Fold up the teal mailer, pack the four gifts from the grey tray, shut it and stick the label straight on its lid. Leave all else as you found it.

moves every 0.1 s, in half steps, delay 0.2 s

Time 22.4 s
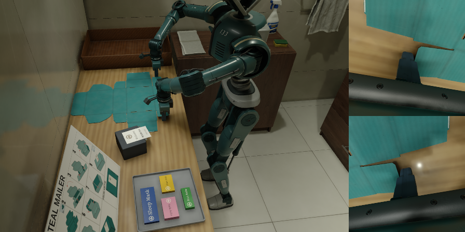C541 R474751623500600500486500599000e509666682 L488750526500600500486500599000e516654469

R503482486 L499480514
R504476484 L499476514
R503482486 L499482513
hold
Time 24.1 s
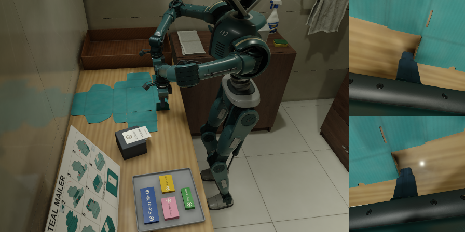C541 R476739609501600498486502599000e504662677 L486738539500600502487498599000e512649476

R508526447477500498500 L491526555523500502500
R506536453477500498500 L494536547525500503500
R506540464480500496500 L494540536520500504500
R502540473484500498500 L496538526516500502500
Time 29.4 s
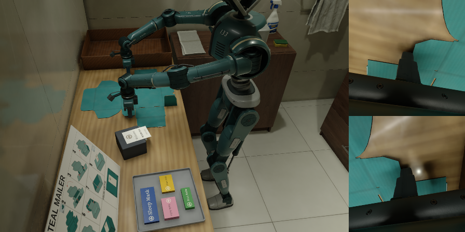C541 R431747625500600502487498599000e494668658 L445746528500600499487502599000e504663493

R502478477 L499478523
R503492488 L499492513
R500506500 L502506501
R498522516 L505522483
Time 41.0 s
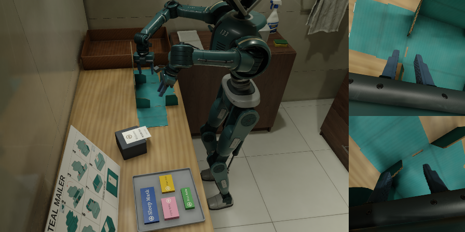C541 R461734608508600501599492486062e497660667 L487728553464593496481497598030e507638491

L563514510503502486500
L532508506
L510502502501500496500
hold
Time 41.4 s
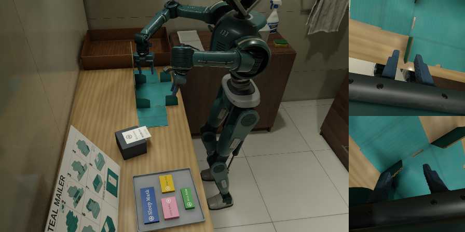C541 R461734608508600501599492486062e497660667 L501730555473596499483497598030e506640491

hold
hold
hold
L496502500
hold
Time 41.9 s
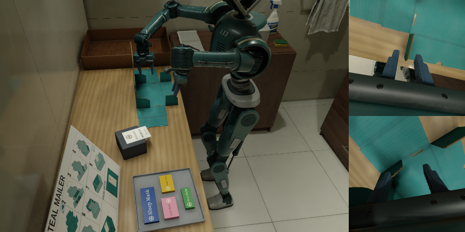C541 R461734608508600501599492486062e497660667 L501729555474597499483496598030e507640490

hold
L498502499
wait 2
L499508502498500506500
L497516501497500514500
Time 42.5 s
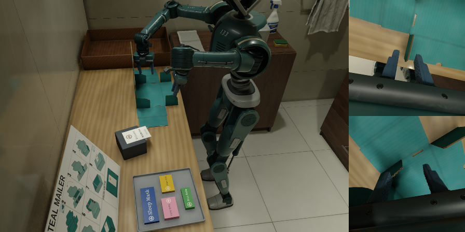C541 R461734608508600501599492486062e497660667 L500730555474597499483497598030e507640490

L495524502496502522500
L491530501495500528500
L487532499494500532500
L485530500496500531500
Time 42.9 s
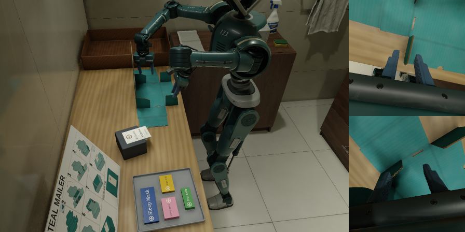C541 R461734608508600501599492486062e497660667 L500734555460592496483497599030e504644496

L487522501497500525500
L491516501497500518493
L496510500498500510500
hold
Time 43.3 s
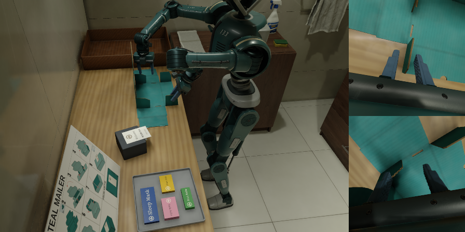C541 R461734608508600501599492486062e497660667 L498739555444583494484497599029e502650503

L498500499500500500493
L498500499
L498500499500500500494
hold
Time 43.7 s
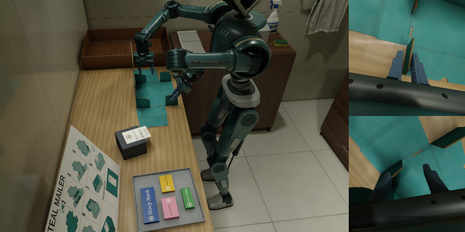C541 R461734608508600501599492486062e497660667 L497739555443582494484496599016e502651503

L498502499500500500497
hold
L499502502501500498497
hold
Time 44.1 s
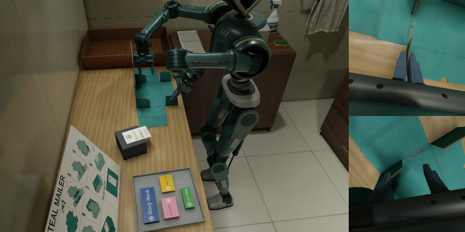C541 R461734608508600501599492486062e497660667 L497739555443582494484496599005e502651503

hold
L499500497499500497500
L496500499499500491500
L491498496499500480504
L484498496502500467500
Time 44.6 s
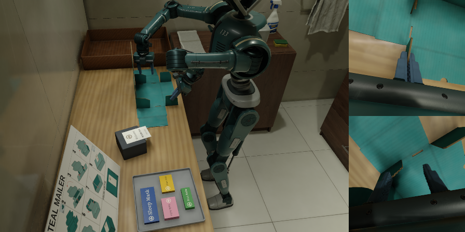C541 R461734608508600501599492486061e497660667 L497739555443582494484496599002e502650503

L481498495502500458500
L476498495503500454500
L474500494504498452500
L474502496506498453500
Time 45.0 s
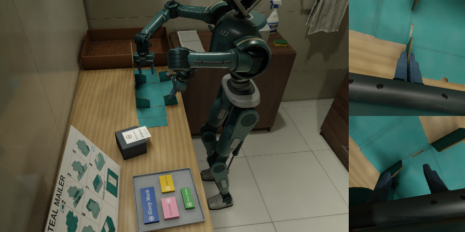C541 R461734608508600501599492486062e497660667 L495738555461592495484499599003e504645497

L474506496506498453500
L472508495506500457500
L467512496505500461500
L459518495501502475500
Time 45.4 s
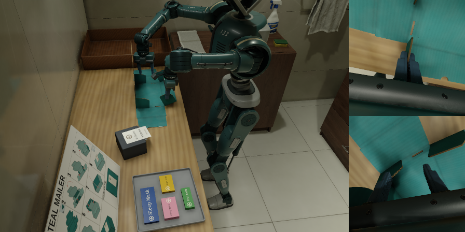C541 R461734608508600501599492486062e497661667 L490737554498600499485501599003e505647491

L449526493501504487500
L443536493501504498500
L445544493503502503500
L457550494504502500500
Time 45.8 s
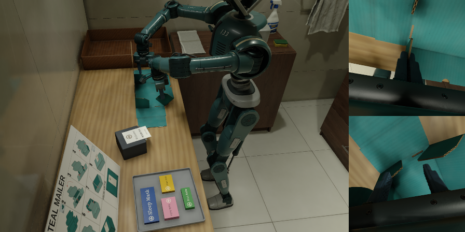C541 R461734608508600501599492486062e497661667 L484738553515599500487502599003e504651492

L469552496504502495500
L483546500503502493500
L496538500503500493500
hold
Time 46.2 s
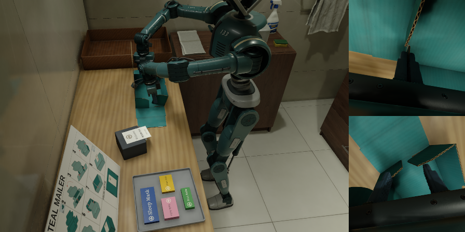C541 R461734608508600501599492486062e497660667 L475745552520598501489501599003e503660496

L506522502503500499500
hold
hold
R500512504500490494500e495498491
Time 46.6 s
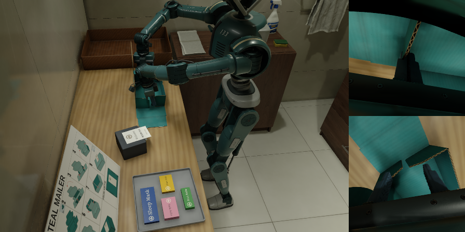C541 R461734608508600501599492486062e497660667 L475747552523597503489500599003e503661497

R500510506499480491500
R500512506497470490500
R500512504496466494500
R501518503496470505500
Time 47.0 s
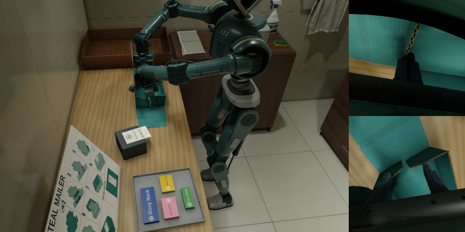C541 R461733609511599501599490495061e497660667 L475747552523597503489500599002e503661497

R502524501497480514500
R503524499496488516500
R506526502498494510500 L502514501499500502517
R507526505500498506500
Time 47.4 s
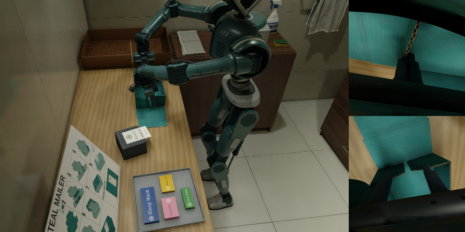C541 R460734609505600500599495512062e498660669 L475747552523597503489500599002e503662497

R509526506
hold
hold
hold
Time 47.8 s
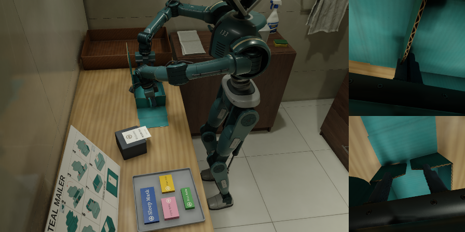C541 R459734608498600499599502514061e499659670 L475748552524597503488500599003e503662497

hold
hold
L498498499
L498484499500500504500e500476494
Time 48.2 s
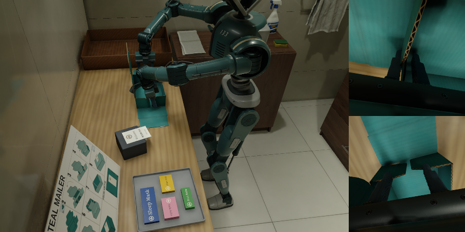C541 R459734608498600499599502514061e499660670 L475749552523597503489500599019e503662497

L496464500499498508500e499464491
L494438500497496514500
L492424493495494517493
L493428469496496520500
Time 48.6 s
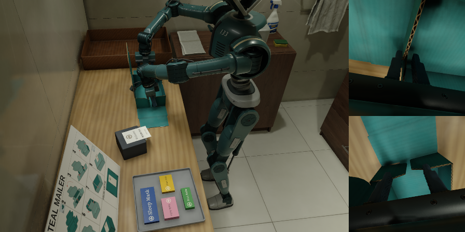C541 R459734608498600499599502514060e499660671 L475744552519598503488500599019e504656495

L499452444497498518495
L501482416498498516495
L502506402497498512497
L503526394498500506497e541496424
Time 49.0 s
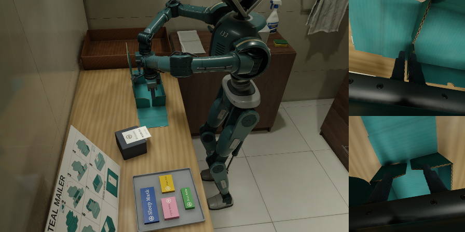C541 R459734608498600498599502514061e499660671 L474731544504600501485500599005e509645483

L502538396
L504544396500500500500
L505544401
L504534420
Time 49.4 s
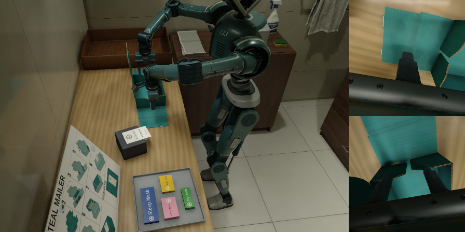C541 R459734608498600498599502514061e499659670 L475736522500600500485500599000e517647468

L500522444
L498512471
hold
L500502500
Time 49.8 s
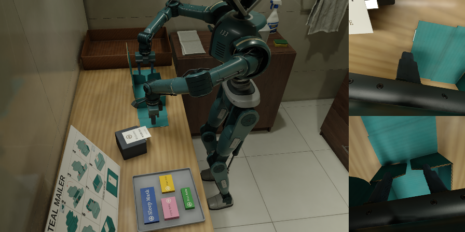C541 R459734608498600499599502514061e499659670 L476742507500600500485500599000e522650461

hold
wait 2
L499498502
hold
hold
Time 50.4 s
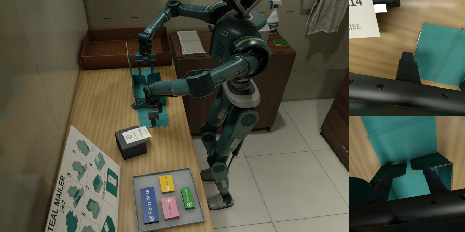C541 R459734608498600499599502514061e499659670 L476743506500600500485500599000e522650461

hold
L506526502500498500500
L513546501500496500500
L510546502e490520509
L500530506e489510511
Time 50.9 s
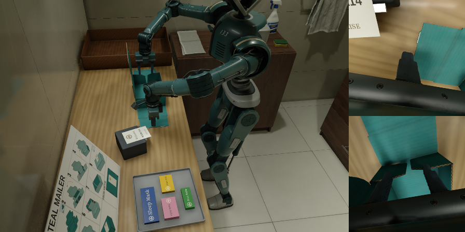C541 R459734608498600498599502514061e499660670 L477746506500600500484500599000e522652462

L497516512
L498508516
L495502517
L496500516
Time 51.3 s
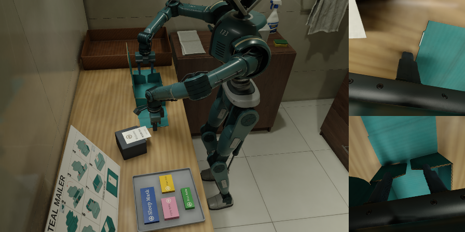C541 R459734608498600499599502514061e499659670 L478751508500600500483500599000e520654464

L497500512
hold
hold
L499496508
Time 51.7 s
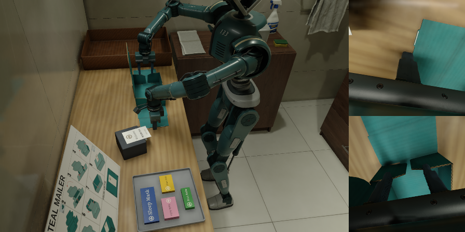C541 R459734608498600499599502514061e499659670 L477751509500600499483501598000e519654465

L497492507
L497486507
L498480510
L497474512506500500500
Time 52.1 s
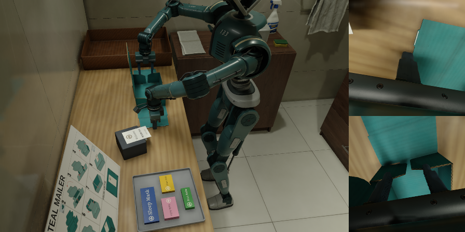C541 R460734609498600499599502514061e499659670 L477750509500600499483501598000e519653465

L498468516510500502500
L496464522516500502500
L495464528520502504500
L493466534522502504500
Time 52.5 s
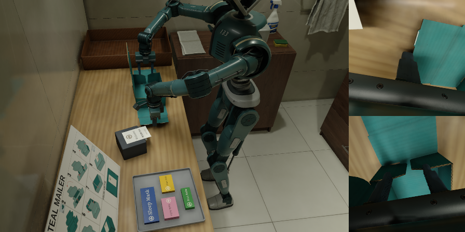C541 R460734609498600499599502514061e499659670 L477745510499600503482497598000e521652463

L492468536526500504500
L490472541530500505500
L491478544532500506500
L490488548532500506500
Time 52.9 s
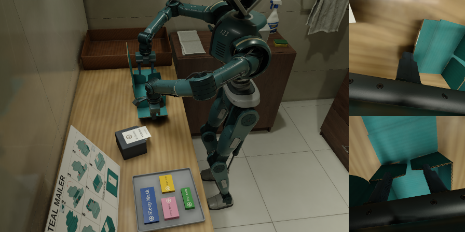C541 R460734609498600499599502514061e499659671 L476737517496598521483479596000e526651458

L491500544531500504500
L492522531526500504500
L495536519520500504500e506532496
L496526516516500504500e503524499
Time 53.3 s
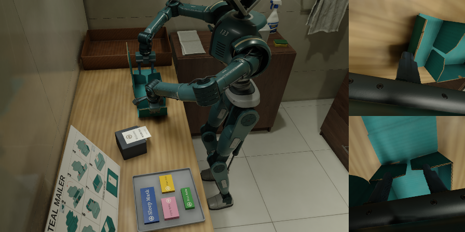C541 R460734609498600499599502514061e499659671 L475737525493591541484459590000e528657456

L495502517512500503519e503512499
L494480526508500501500e497500503
L492468536504500500539e487488510
L491468546e478482517
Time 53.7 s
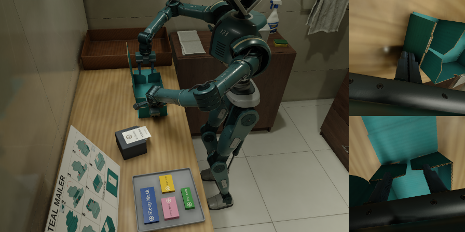C541 R460734609498600499599502514061e499659671 L474738528491587549485451586010e529659455

L490474552500500500526
L489484556
L488492558
L488502558
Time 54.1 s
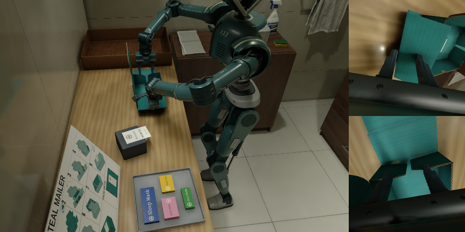C541 R460734609498600499599502514061e499660671 L472732538491587549485450585045e523656460

L489508556
L489516549493500502500
L489524539483498504497
L490528524474494507500
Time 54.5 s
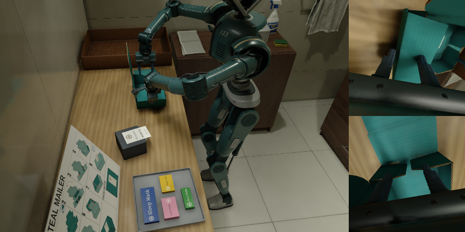C541 R460734609498600499599502514061e499660671 L470733549491587548485451586045e517656468

R509526506503500497497 L491530512466492510493
L490530505463494513493
R507526505 L492534499462494515500
L491534496465494518500
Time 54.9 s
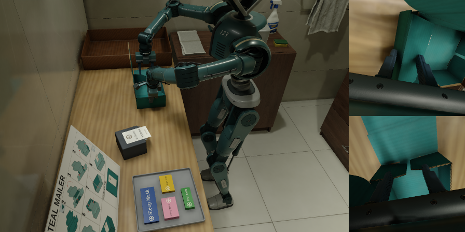C541 R460734609498600499599502514056e499660670 L469738553482595528484470594036e509650480

R507526505501500498500 L491528496466494521495
L491524496469496524500
L489520496472496528500e485516544
L490516494479496526500e490526526
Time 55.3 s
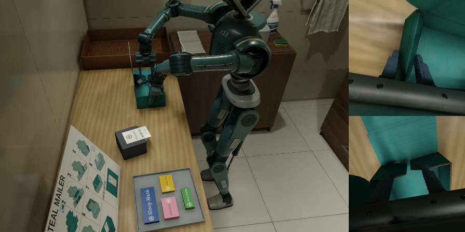C541 R460734609498600499599502514056e499660671 L467743553467594504484490598031e504647493

L493514491484498519493
L496510488489498511500
L498508484495498502493
L497508480
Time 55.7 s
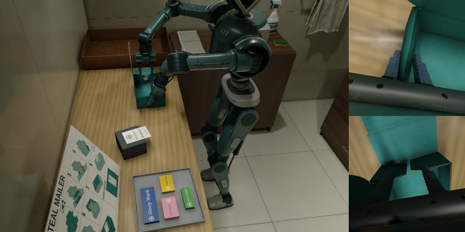C541 R460734609498600499599502514056e499659670 L467745552453588493483499599025e503651498

L499506480498498499493
L498510482
L499516487498498499494
R506526507 L501524487497500497494
